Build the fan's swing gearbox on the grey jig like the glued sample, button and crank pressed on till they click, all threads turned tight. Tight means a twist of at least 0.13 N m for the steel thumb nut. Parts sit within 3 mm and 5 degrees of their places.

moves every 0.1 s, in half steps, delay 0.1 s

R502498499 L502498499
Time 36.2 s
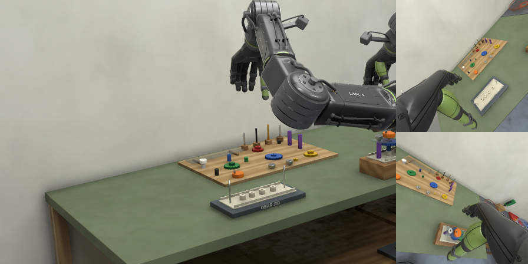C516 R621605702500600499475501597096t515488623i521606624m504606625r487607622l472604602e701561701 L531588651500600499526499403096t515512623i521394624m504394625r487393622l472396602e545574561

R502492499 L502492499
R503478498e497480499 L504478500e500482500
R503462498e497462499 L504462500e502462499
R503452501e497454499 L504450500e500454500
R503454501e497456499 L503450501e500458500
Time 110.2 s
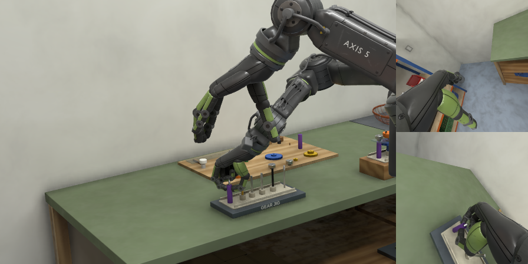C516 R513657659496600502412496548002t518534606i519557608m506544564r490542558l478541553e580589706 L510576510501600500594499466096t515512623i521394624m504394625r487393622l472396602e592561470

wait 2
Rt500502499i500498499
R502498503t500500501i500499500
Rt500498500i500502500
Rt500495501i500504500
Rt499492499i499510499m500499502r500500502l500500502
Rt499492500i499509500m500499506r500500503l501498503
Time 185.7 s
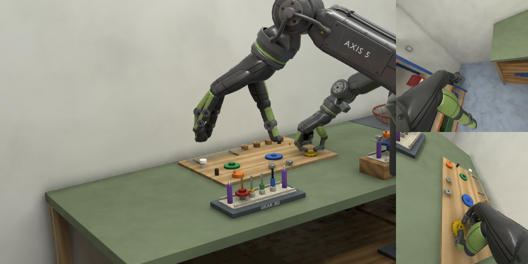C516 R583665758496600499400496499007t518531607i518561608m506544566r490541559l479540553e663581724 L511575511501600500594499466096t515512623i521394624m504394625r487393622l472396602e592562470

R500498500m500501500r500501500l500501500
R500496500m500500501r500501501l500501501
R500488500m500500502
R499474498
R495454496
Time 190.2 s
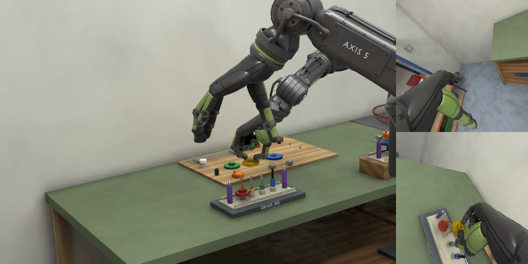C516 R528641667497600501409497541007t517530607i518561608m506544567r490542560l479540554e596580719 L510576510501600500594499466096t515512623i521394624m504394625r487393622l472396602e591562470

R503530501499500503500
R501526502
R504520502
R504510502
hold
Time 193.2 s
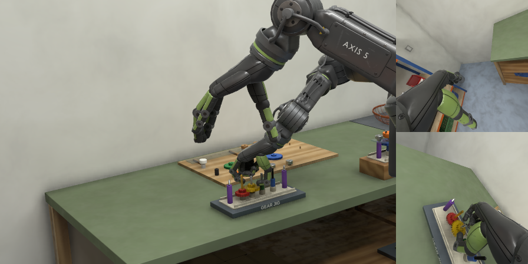C516 R528656667496600500408496539017t517524607i517570607m506543573r490540564l479538557e596588718 L510576510501600500594499466096t515512623i521394624m504394625r487393622l472396602e591562470

R503476501m500500501l500500501e498480501
R503454501l500500501
R504430502
R503416510l500501501
R497430546500502500500
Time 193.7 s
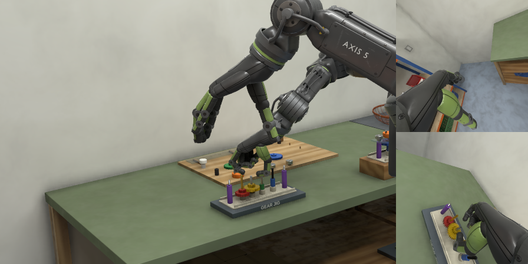C516 R528645668495600500408496539017t517524607i517570607m506543574r491540565l479538559e598580720 L510576510501600500594499466096t515512623i521394624m504394625r487393622l472396602e592562470

R492458584500506500500e552474525
R489480605500508500500e557482524
R489492609500508500500
R489498609500508500500
R489500609502508499500
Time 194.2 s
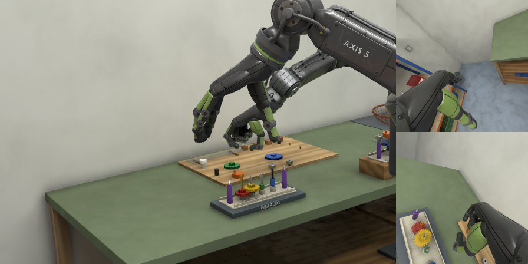C516 R525637694496600500411496544017t517524607i517570607m506543574r491540566l479539559e612577726 L510576511501600500594499466096t515512623i521394624m504394625r487393622l472396602e592562470

R489498609502506499500
R489498609500508500500
R489504609501508502500e518498503
R490514607501508502500 Le501498502
R489530602501508502500
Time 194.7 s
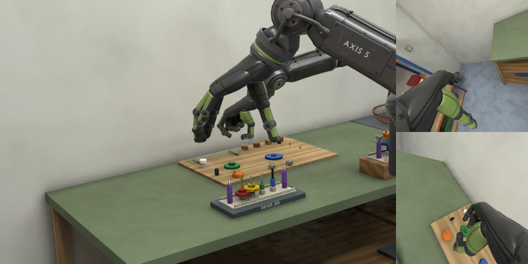C516 R521639721496600501413496550017t517524607i517570607m506543574r491540566l479539559e618577727 L510576511501600500594499466096t515512623i521394624m504394625r487393622l472396602e592562470

R490546592500506500500
R494562571502504499500
R496566547
R497558523501502502500
R501542506
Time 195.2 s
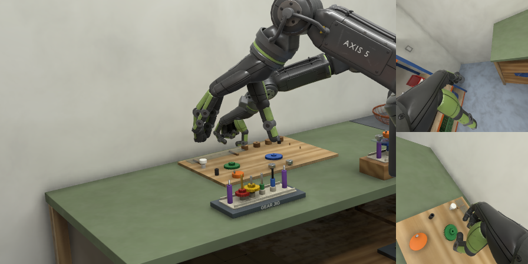C516 R519654740497600501416497554017t517524607i517570607m506543574r491540566l479539559e614584726 L510576511501600500594499466096t515512623i521394624m504394625r487393622l472396602e592561470

R502522499
hold
hold
hold
hold
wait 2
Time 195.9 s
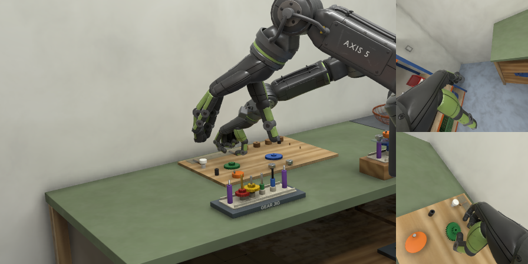C516 R519658740496600501416496554017t517524607i517570607m506543574r491540566l479539559e614585726 L510576511501600500594499466096t515512623i521394624m504394625r487393622l472396602e592561470

hold
R503508498
R503520498
R503526501
R501526502502500499500
R503522501e493504497
R502514499e496500498
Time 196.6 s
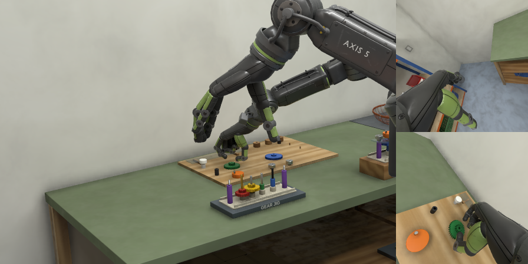C516 R519664740497600502416496554017t517524607i517570607m506543574r491540566l479539559e612587725 L510576511501600500594499466096t515512623i521394624m504394625r487393622l472396602e592561470

R503506501e497500499
hold
hold
R500496500
Rt500505500i500496501
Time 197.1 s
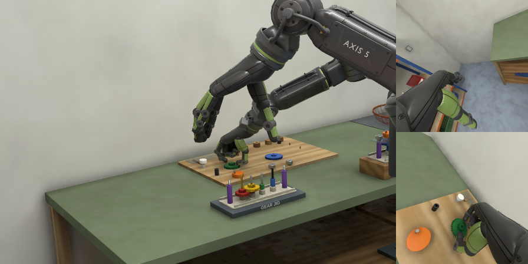C516 R519665740497600502416496554017t517524607i517570607m506543574r491540566l479539559e612587725 L510576511501600500594499466096t515512623i521394624m504394625r487393622l472396602e592562470

hold
R503496501i500495500
Ri501495500
Ri501495500
Rt500501500i501495500
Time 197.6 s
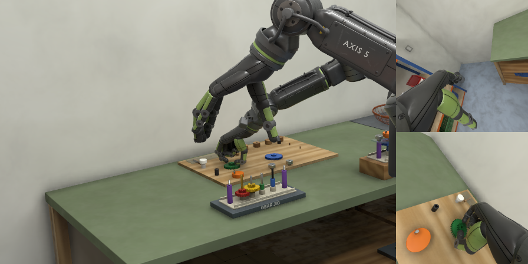C516 R519665740497600502416496554008t517530607i518563608m506543574r491540566l479539559e612587725 L510576511501600500594499466096t515512623i521394624m504394625r487393622l472396602e592562470

Rt500502500i500495500
Rt500503500i500495500
Rt500500499i500498499
Rt500503498i501496497m500500498r500501499l500500499
Rt500505497i501495496m500500497r500500497l501500497
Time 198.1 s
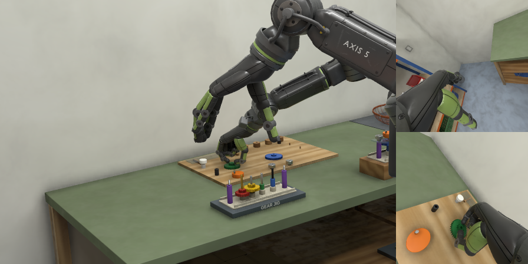C516 R519665740497600502416496554007t517530607i518560609m506543574r491540566l479539559e612587725 L510576511501600500594499466096t515512623i521394624m504394625r487393622l472396602e592562470

Rm500500497
Rt500505498i501493497m500500497r500500497
Rm500500497r500500497l500500498
Rm500500497l500500498
Rm500500497r500500497l500500498
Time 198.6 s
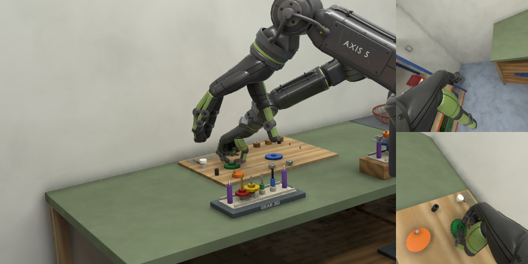C516 R519665740497600502416496554006t518531607i518561609m506543569r491540561l479539555e612587725 L510576511501600500594499466096t515512623i521394624m504394625r487393622l472396602e592562470

Rm500500497r499500497l500501498
hold
Rm500500497r500501498l500501498
R503496501
R503492501
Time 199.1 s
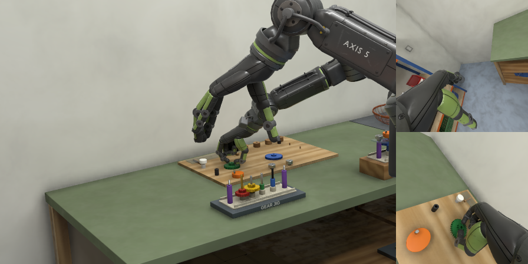C516 R519665740497600502416496554006t518531607i518561609m506544565r490540558l479541553e612587725 L510576511501600500594499466096t515512623i521394624m504394625r487393622l472396602e592562470

R502478499i502492496m500501498r499501499l500501498
R501462497
R503438493
R502418485r500502499
R502408468
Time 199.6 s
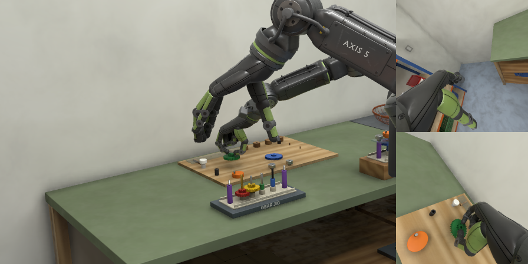C516 R519652738497600502416496554007t518531607i519561609m506545563r490542557l478541551e615583726 L510576511501600500594499466096t515512623i521394624m504394625r487393622l472396602e592562470

R502406452e508464502
R502410438e503464501
R503420424e499464498
R507436411
R512448404
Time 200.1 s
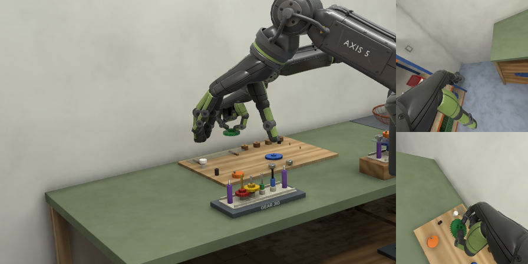C516 R519631720497600502416496554007t518531607i519561609m506545563r490543556l478541551e616574727 L510576511501600500594499466096t515512623i521394624m504394625r487393622l472396602e592561470

R518462398
R523478395497498499500
R527492395
R533498396e470488490
R540500396e467486487
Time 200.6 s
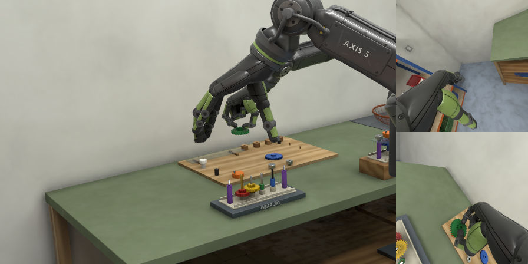C516 R526625692497600502415496553007t518531607i519561609m506545563r490543556l478541551e610571725 L510576511501600500594499466096t515512623i521394624m504394625r487393622l472396602e592561470

R543500401
R543512413
R539524430499498498500
R526534458
R512534486
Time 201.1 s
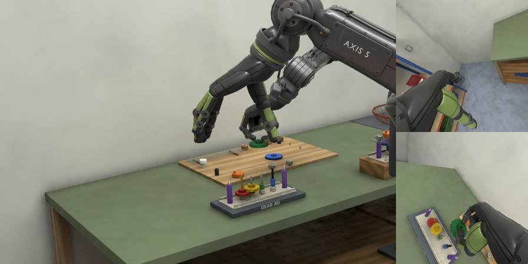C516 R535630671497600502415497552007t518531607i519561609m506545563r490543556l478541551e601572721 L510576510501600500594499466096t515512623i521394624m504394625r487393622l472396602e592561470

R504522500
hold
hold
hold
R501510502500504500500
R501522502500506500500
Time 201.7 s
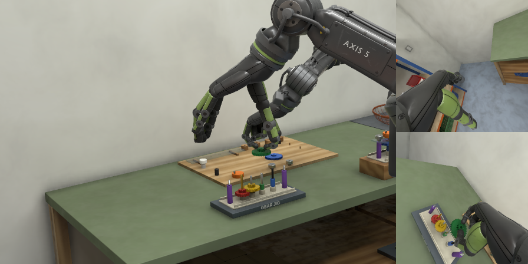C516 R536634671498600501415497553007t518531607i519561609m506545563r490543556l478541551e600574721 L510576510501600500594499466096t515512623i521394624m504394625r487393622l472396602e592561470

R501528502500506500500e491508496
R502530503500506500500 Le502502499
R502530503500506500500
R501528502500504500500
R501532502500504500500
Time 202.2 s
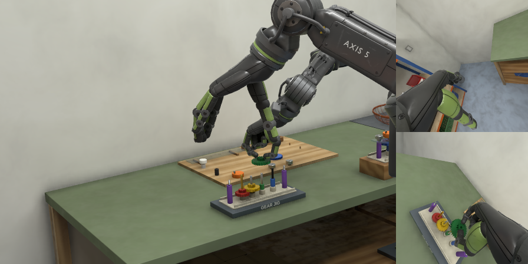C516 R535642671498600502418497558007t518531607i519561609m506545563r490543556l478541551e597577719 L510576510501600500594499466096t515512623i521394624m504394625r487393622l472396602e592561470

R501528502
R504522502
R504516502
R503508501
R503502501
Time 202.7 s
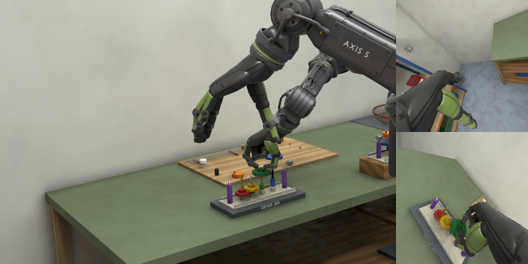C516 R535648671498600502419497559007t518531607i519561609m506545563r490543556l478541551e596581719 L510576510501600500594499466096t515512623i521394624m504394625r487393622l472396602e592561470

hold
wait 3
R502498503
hold
hold
hold
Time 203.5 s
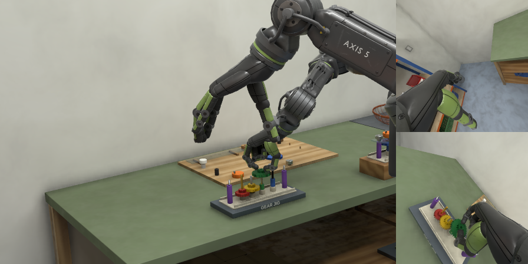C516 R535648672498600502419497559007t518531607i519561609m506545563r490543556l478541551e596581719 L510576510501600500594499466096t515512623i521394624m504394625r487393622l472396602e592561470

R504512502
R504526502
R504526502
R504520502
R501514502
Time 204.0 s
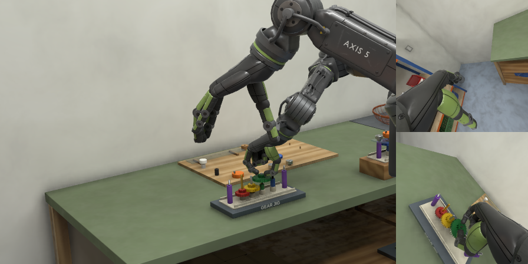C516 R536652672498600502419497559007t518531607i519561609m506545563r490543556l478541551e596584719 L510576510501600500594499466096t515512623i521394624m504394625r487393622l472396602e592561470

R500508500
R500504500
hold
hold
Rt499504498i500494497
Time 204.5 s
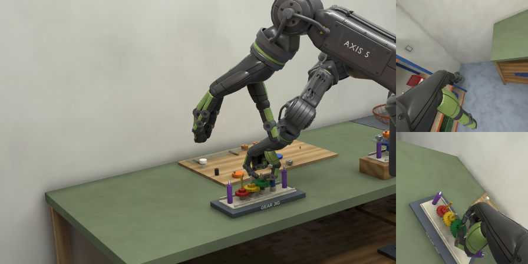C516 R535654672498600502419497559007t518531607i519561609m506545563r490543556l478541551e596585719 L510576510501600500594499466096t515512623i521394624m504394625r487393622l472396602e592561470

Rt500501499i500498499
Rt500499500i500501500
Rt500496500i500503500
Rt500494502i500506500
R503498501t499494501i499508500m500499505r500500503l500499504
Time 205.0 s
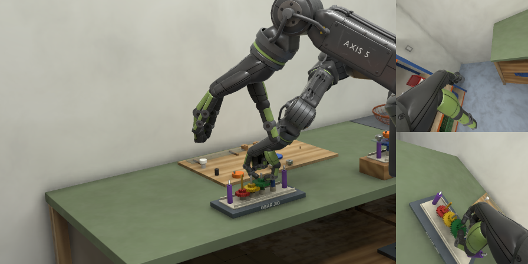C516 R535654672498600502419497559010t518528607i518563609m506545563r490543556l478541551e596585719 L510576510501600500594499466096t515512623i521394624m504394625r487393622l472396602e592561470

Rt499497499i499506499m500498507r500499504l500499503
Rm500498508r500498507l501498506
Rm500500506l500499503
Rm500501504r500500503
Rm500501503r500500502l500500502
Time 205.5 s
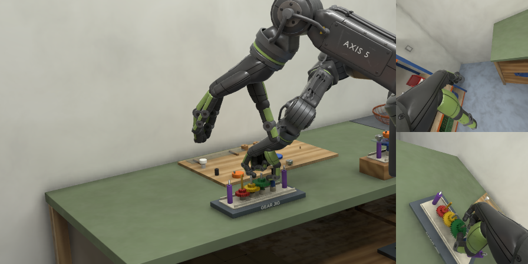C516 R535654672498600502419497559016t517524606i517570608m506543572r490541563l478539556e596585719 L510576510501600500594499466096t515512623i521394624m504394625r487393622l472396602e592561470

Rr500500502
R504494502r500499503
R504478502r500500502l501500502
R503456501r500499501
R503434501e506462506
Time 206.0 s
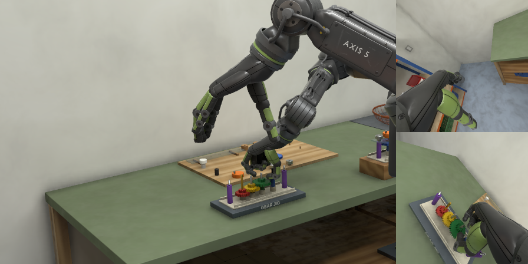C516 R535651672498600502419497559017t517524606i517570608m506543574r490541566l479539559e597583719 L510576511501600500594499466096t515512623i521394624m504394625r487393622l472396602e592561470

R501420509e514454508
R496432540e537460519
R493456574500498500500e560478527
R493476597e574492530
R496492605e575500527
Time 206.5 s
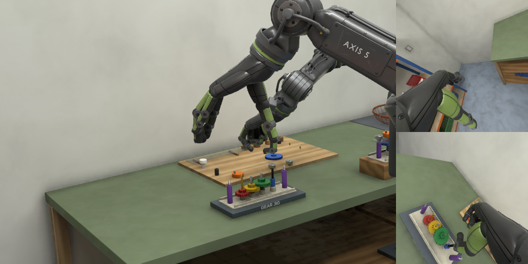C516 R534636682498600502418497558017t517524606i517570608m506543574r490540566l479539559e608575724 L510576510501600500594499466096t515512623i521394624m504394625r487393622l472396602e592562470

R501496607501498502500e571502520
R508500605e571506518
R514500604500498500500e568504512
R518498604500498500500
R523496603
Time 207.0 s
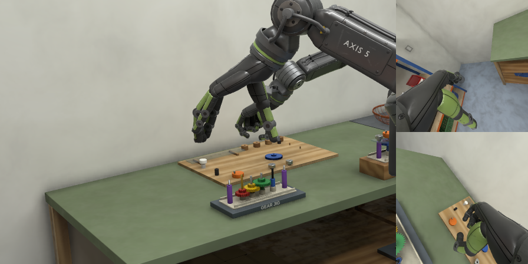C516 R535636710498600502418497557017t517524606i517570608m506543574r490540566l479539559e627576729 L510576511501600500594499466096t515512623i521394624m504394625r487393622l472396602e592562470

R529498602501498502500
R532502600
R538506598
R542516594500498500500
R545528590
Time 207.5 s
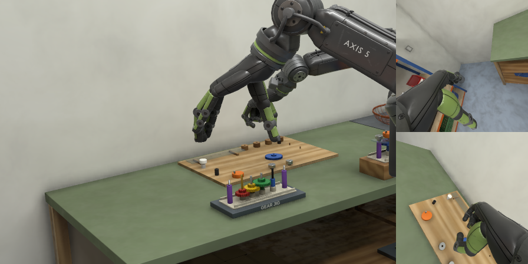C516 R543637737497600502417497555017t517524606i517570608m506543574r490540566l479539559e642578729 L511576511501600500594499466096t515512623i521394624m504394625r487393622l472396602e592562470

R543542584
R541554571501498502500
R532564553
R523566535e497506502
R510554517e488502503
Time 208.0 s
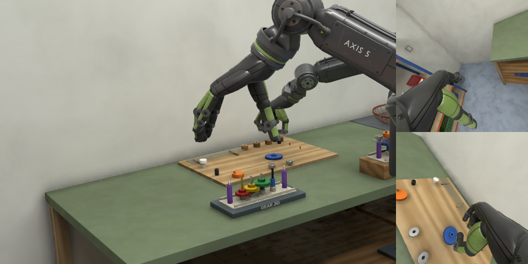C516 R554651756497600502416496554017t517524606i517570608m506543574r490540566l479539559e647581728 L511575511501600500594499466096t515512623i521394624m504394625r487393622l472396602e592561470

R503538505
R499520498
hold
hold
hold
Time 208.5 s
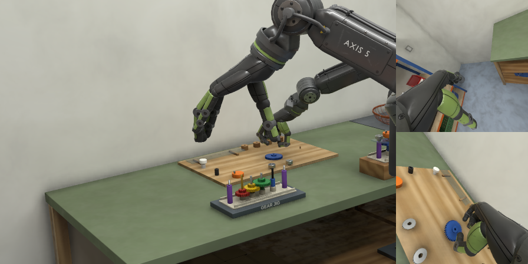C516 R554658758496600502416496554017t517524606i517570608m506543574r490540566l479539559e645581729 L511575511501600500594499466096t515512623i521394624m504394625r487393622l472396602e592561470

hold
hold
R501498497
hold
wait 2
R499510498
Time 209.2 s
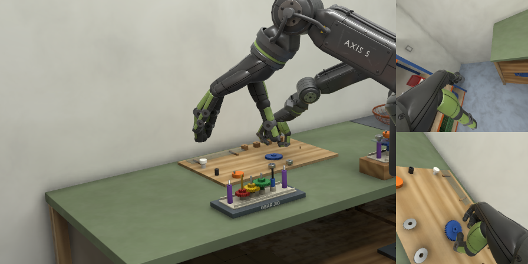C516 R554658757496600502416496554017t517524606i517570608m506543574r490540566l479539559e645581729 L511575511501600500594499466096t515512623i521394624m504394625r487393622l472396602e592561470

R499520498
R499526498
R498526501
R500522500
R502516499
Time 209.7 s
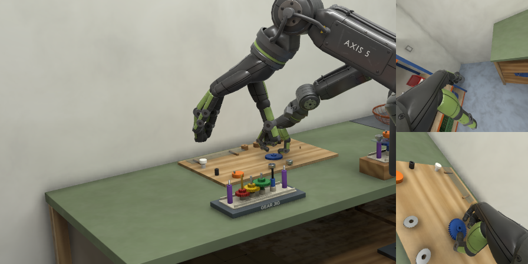C516 R554665757497600502416496554017t517524606i517570608m506543574r490540566l479539559e642583729 L511576511501600500594499466096t515512623i521394624m504394625r487393622l472396602e592561470

hold
R500502500
R500498500
hold
Rt501505500i501495500
hold
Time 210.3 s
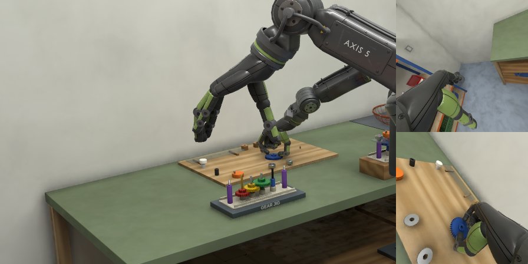C516 R554666757496600502416496554014t517526606i518568608m506543574r490540566l479539559e642583729 L511576511501600500594499466096t515512623i521394624m504394625r487393622l472396602e592561470

Ri500495500
Ri500495500
Rt500501500i500495500
Rt500501500i501495500
Rt500503500i501495500
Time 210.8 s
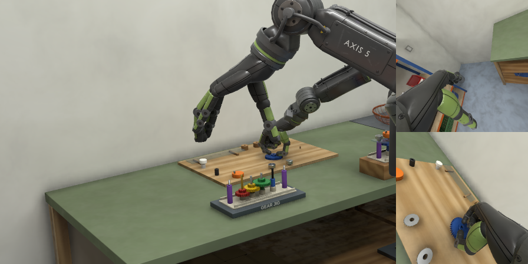C516 R554666757496600502416496554007t518530606i518561608m506543574r490540566l479539559e642583729 L511576511501600500594499466096t515512623i521394624m504394625r487393622l472396602e592561470

Rt500504500i501495500
Rt500503500i500501500
Rt500501498i500498498
Rt500503498i500496497m500500498r500501498l500500498
Rm500500497r500500497
